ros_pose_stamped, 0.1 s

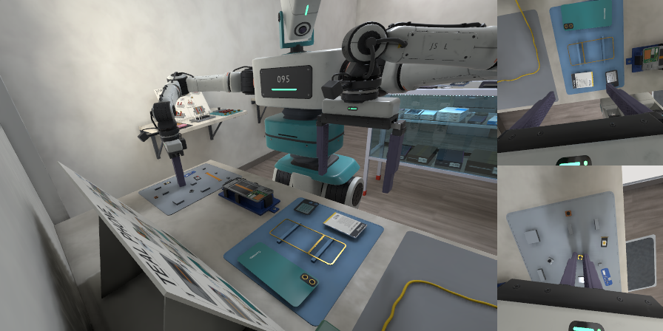R 445 -261 14, 0 0 -100, -34 -94 0, 15. L 328 309 142, 0 0 -100, -2 -100 0, 128. Base. Camera 798 489 393, -63 -67 -40, -70 71 -10
right_pose: {position: {x: 0.4446, y: -0.2613, z: 0.0140}, orientation: {x: -0.985, y: 0.173, z: 0.001, w: 0.000}}
right_gripper: {position: 0.0151}
left_pose: {position: {x: 0.3284, y: 0.3091, z: 0.1424}, orientation: {x: 1.000, y: -0.008, z: 0.000, w: 0.001}}
left_gripper: {position: 0.1280}
base: {forward: 0.0000, left: 0.0000, turn_left: 0.000}

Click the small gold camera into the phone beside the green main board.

right_pose: {position: {x: 0.4445, y: -0.2613, z: 0.0136}, orientation: {x: -0.985, y: 0.174, z: 0.000, w: 0.000}}
right_gripper: {position: 0.0000}
left_pose: {position: {x: 0.3285, y: 0.3090, z: 0.1426}, orientation: {x: 1.000, y: -0.008, z: 0.000, w: 0.001}}
